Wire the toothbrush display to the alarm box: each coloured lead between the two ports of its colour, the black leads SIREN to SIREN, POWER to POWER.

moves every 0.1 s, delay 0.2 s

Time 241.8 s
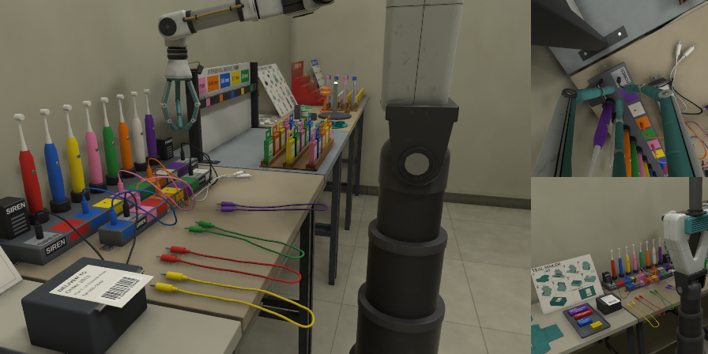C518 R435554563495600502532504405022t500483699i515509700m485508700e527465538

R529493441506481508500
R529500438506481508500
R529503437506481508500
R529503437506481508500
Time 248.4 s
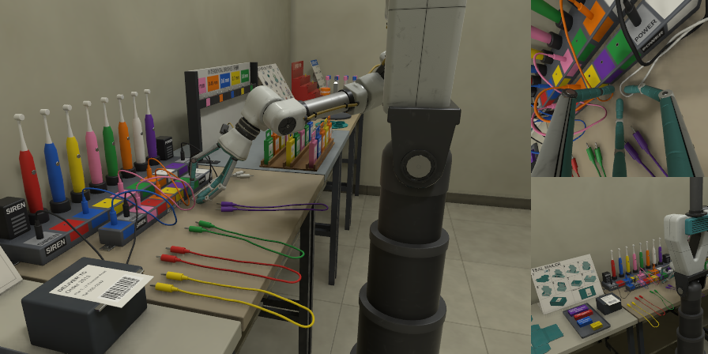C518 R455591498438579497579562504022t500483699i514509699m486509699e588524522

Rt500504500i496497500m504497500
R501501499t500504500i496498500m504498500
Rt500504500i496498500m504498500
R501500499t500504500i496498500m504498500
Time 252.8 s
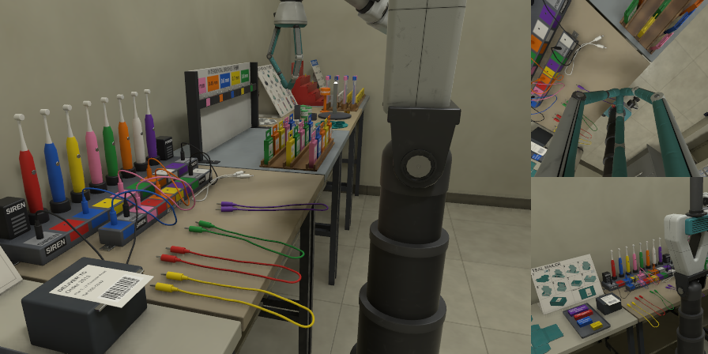C518 R518522531498600500599502488000t500495700i505504701m495503700e601488537

R505492502
hold
hold
Ri493495497
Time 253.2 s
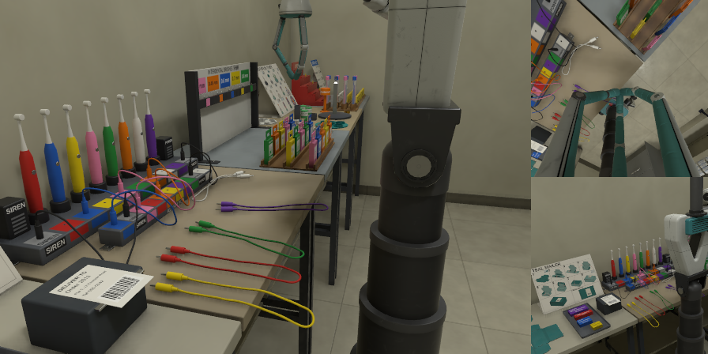C518 R520518532500600500599500487000t500495700i505503701m495503700e603483537

hold
R499499498i493496497
R497500498
R494502497
R492504496499500501500e497506500
R490506494499500502500e496510499
R488507493499500503500e495510499
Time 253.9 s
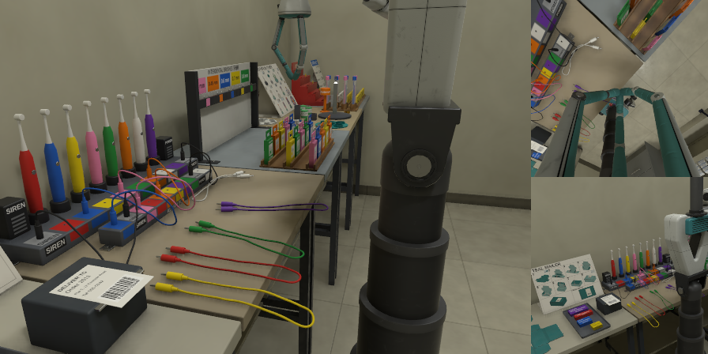C518 R519519532500600500599500487000t500495700i505503701m495503700e602483538

R485508492e494507501
R483509491499500503500e493507501
R480510490499500503500e491510501
R479512489499499504500e491511500
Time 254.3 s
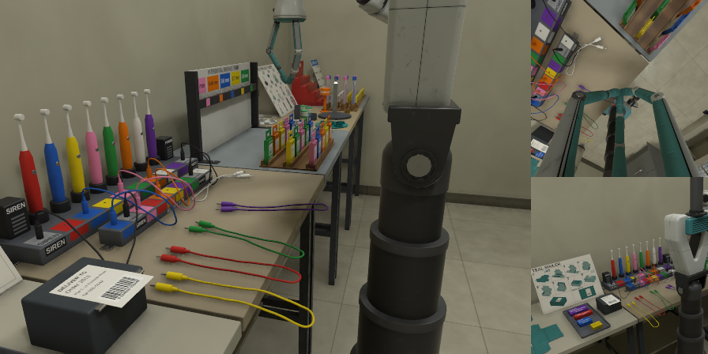C518 R513522530497600499599503487000t500495700i505503701m495503700e600484538

R477512488499499504500e490509501
R476513486499499504500e490508502
R474513486500500504500e487510502
R473514485500499505500e487511501
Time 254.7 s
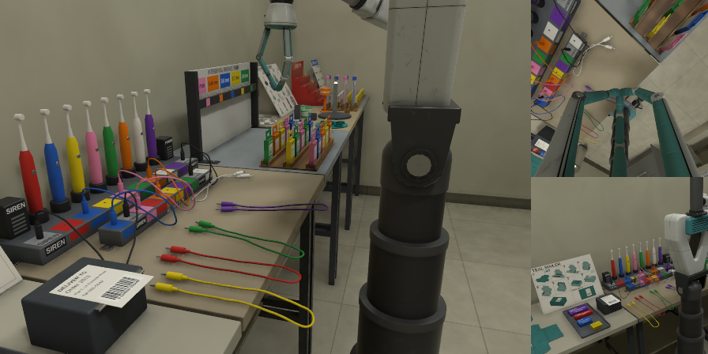C518 R506526527493600497599506488000t500495700i505503701m495503700e595486539

R472514484500499505500e486508502
R472515482500499505500e486508502
R472515482500499505500e486507502
R472515481500498505500e485509501
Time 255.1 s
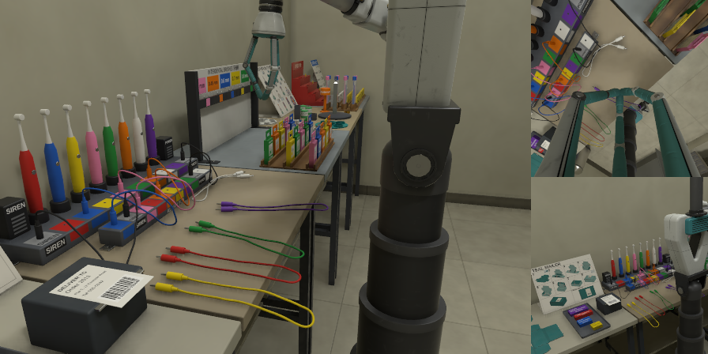C518 R496531522489599497599511489000t500495700i505503701m495503700e590486541

R472514481500498505500
R473515481500498505500m507497497e484508501
R474515481500498506500e487504501
R476515481501498506500e488499502
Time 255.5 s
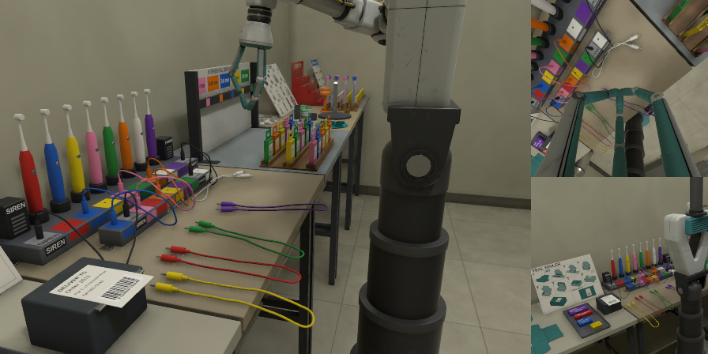C518 R487537516484599497598516491000t500495700i505503701m495503700e583487542

R478514481501498505500t500504498e490491504
R479514482501498505500e490488504
R481515484501498505500m506496497e491486504
R484515485501498505500e494485504
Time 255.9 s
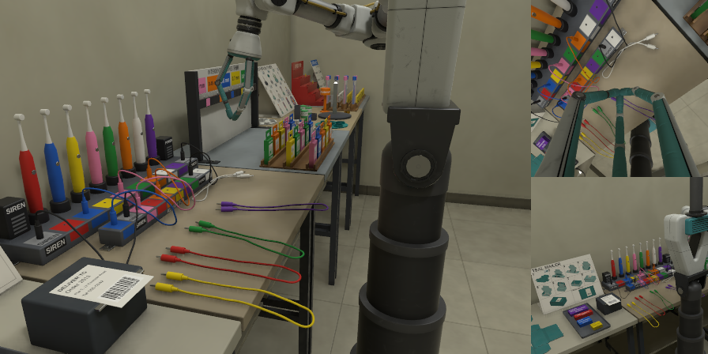C518 R478542510478598498597522493000t500495700i505503701m495504700e577488543

R486514486502498504500t500505498e494484505
R488513487501497504500e495484504
R489513488501497504500e495486503
R491513489501498504500e497486503
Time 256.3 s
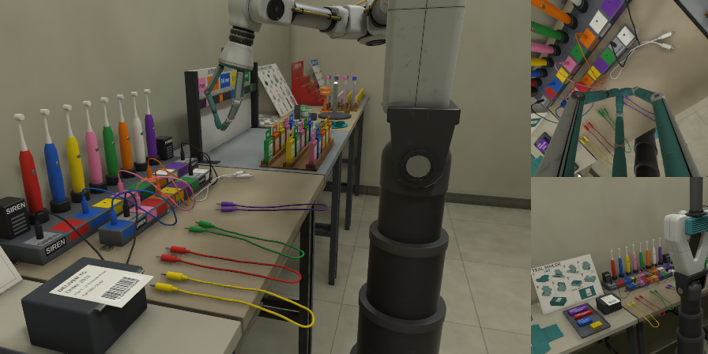C518 R471548505473596499596527497000t500495699i505503700m495503700e573484544

R493513490501498504500e498486503
R495512491501498504500i494497497e499488502
R497512492501498503500e499488502
R498511493501498503500e500488502
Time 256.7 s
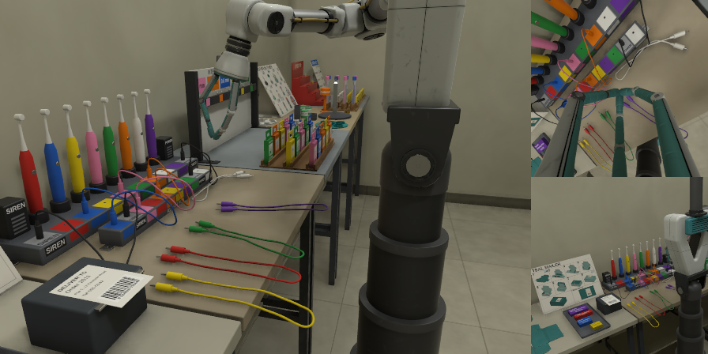C518 R468553502469595499595531499000t500495699i505503700m495503700e571481545

R499510494t500504498e500488502
R500510495500498502500e501490501
R501509496500498502500e503491501
R502508496e503492501
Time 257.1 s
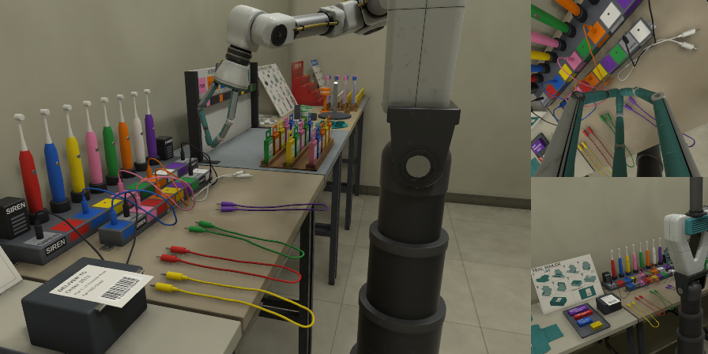C518 R467557500466594499594534502000t500495699i505503700m495503700e570477545

R502507496500499502500e504492501
R503506497e504492501
R503506497500499502500e504494500
R503505497e505493501
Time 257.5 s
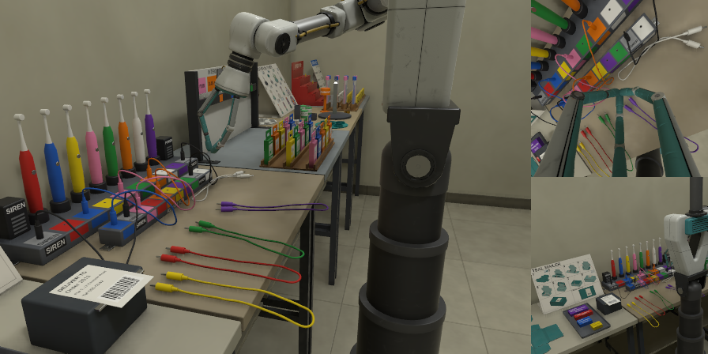C518 R467560499464593499593536503000t500495699i505503700m495503700e570475546

R502504497e502496500
R502503498e502496500
R502502498e502497500
hold
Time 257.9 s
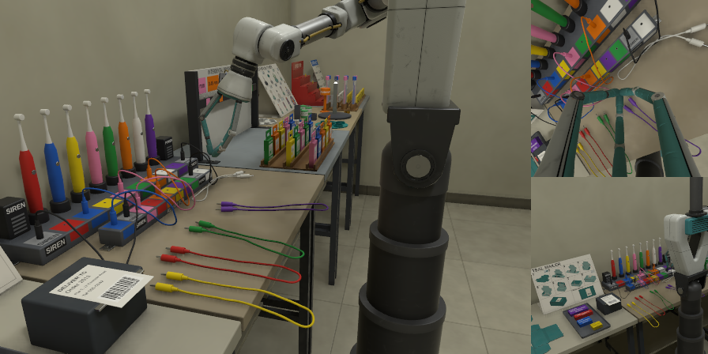C518 R467562499463593498593537504000t500495699i505503700m495503700e570474546

hold
hold
hold
R498505499500499503500t500503499i496497498m504498498
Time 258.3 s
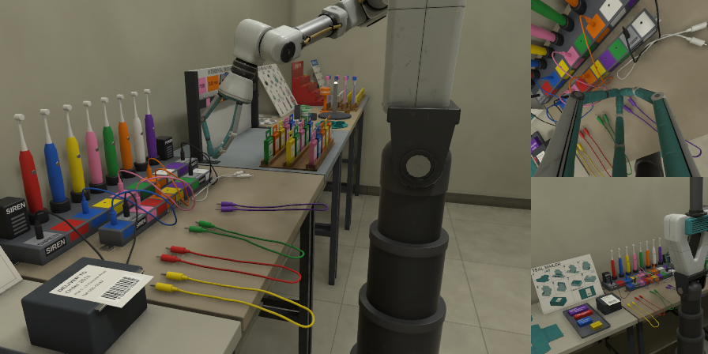C518 R468563499463593498593537504000t500495699i505503700m495503700e570473546

R496512498500499505500t500496500i502501499m498502499
R491525498500500510500t500488500i509506500m490506500
R487535498500500514500t500487500i511507500m489507500
R484544498499500517500
R485546497499499517500t500498500i503501500m497501500
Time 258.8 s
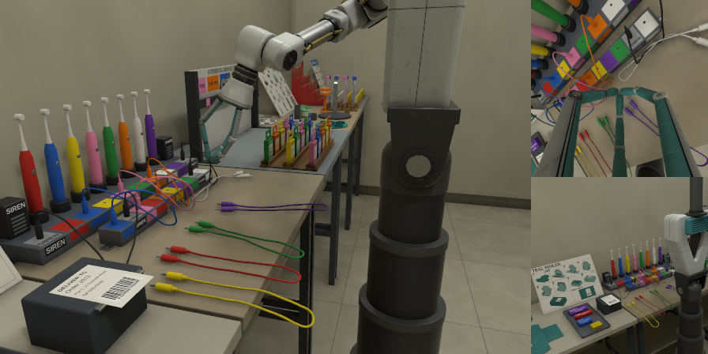C518 R465568499456590498590544504014t500486699i511507700m489507699e570476545

R488539496499499514500
R491531496500499509500m500499500
R492523497500499505500t500501500m501500500
R492520497500500503500m501500500
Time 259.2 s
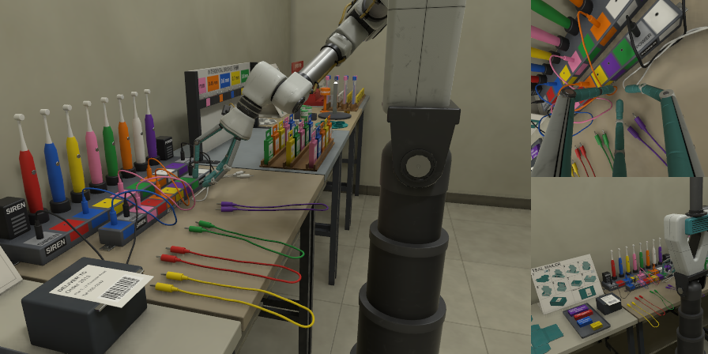C518 R459582498441581497581559504025t500481699i516510700m484510699e569484544

R493517498
R495514498t500501500i497498500m502498500
R497508499t500504500i496497500m504497500
R499504499i495497500
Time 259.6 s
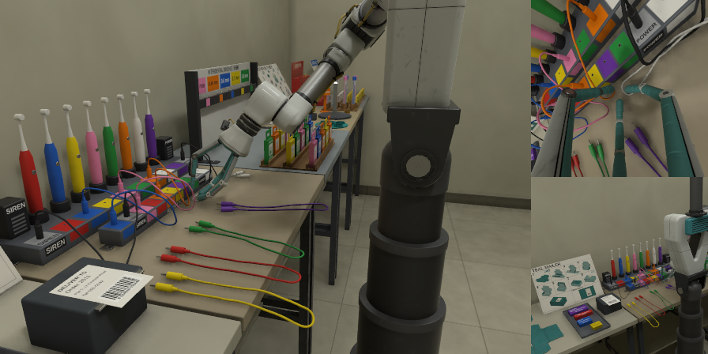C518 R456590498438579497579562504024t500482699i516509700m485509699e566489543

R501502499t500504500i496498500m504498500
Rt500504500i496499500m504499500
R502501499t500504500i496499500m504499500
R502501500t500504501i496499501m504499501
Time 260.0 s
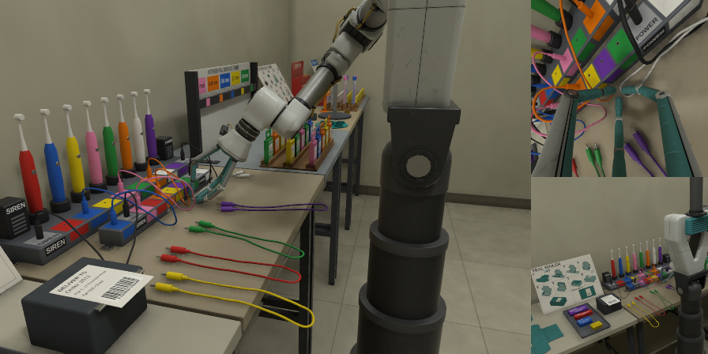C518 R455591498438578497578562504011t500487699i510504699m489504699e566490543

R502501500t500504501i496499501m504500501
R502501499t500505500i496499500m504499500
Rt500506499i495499500m505499500
R501501499t500507499i494499500m505499500
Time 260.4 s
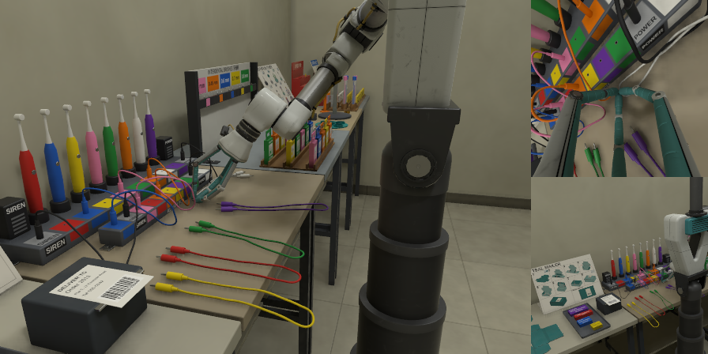C518 R456592498438578497578562504000t500492700i506501700m494501699e566490543

Rt500507499i494499500m505499500
Rt500508499i493499499m506498500
Rt500507498i493498498m506499498
R501502499t500512495i487495495m512495495
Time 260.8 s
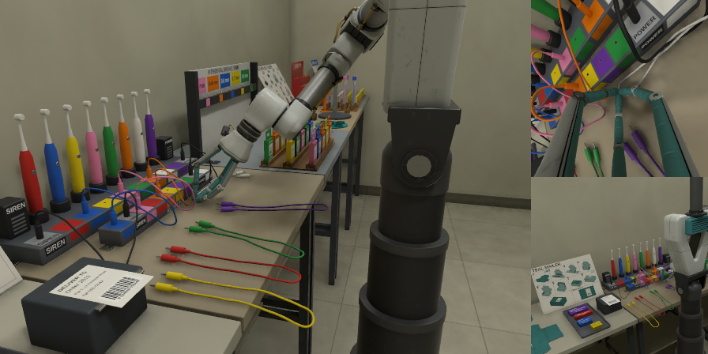C518 R456592498438578497578562504000t500493702i505501701m495501701e566490543

R505502500t500516493i482492492m517492492
R510501501t500517493i481491492m518492492
R515501502
R519501502
R520501503
